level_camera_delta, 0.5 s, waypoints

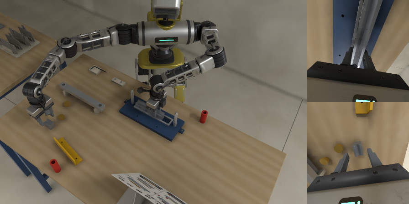R -504 1057 763, 0 100 0, -54 0 -84, 56. L 30 1069 821, 0 100 -1, 55 0 84, 30. Base. Camera 1119, 1 77 64, 100 -1 0

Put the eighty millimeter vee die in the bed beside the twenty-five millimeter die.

R500500500500501501500 L499500501500500500514 B500500500
